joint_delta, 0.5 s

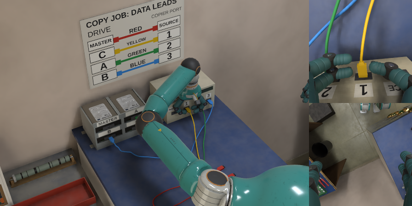R joints 162 73 -77 100 140 -115 -14, 334 -163 324, 0 0 -100, 0 100 0, 126, tips 0 -75 146, 12 74 147, -12 74 147. L joints 110 63 -65 76 90 -96 -37, 625 245 38, 9 -1 -100, -25 97 -3, 24, tips 0 22 130, 12 -20 130, -12 -19 130. Torso joints 380. Base. Camera -852 406 1290, 78 -1 -63, -4 -100 -4

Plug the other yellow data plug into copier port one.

L508504505508507487507504t500501500i500499500m500496501 B500500500
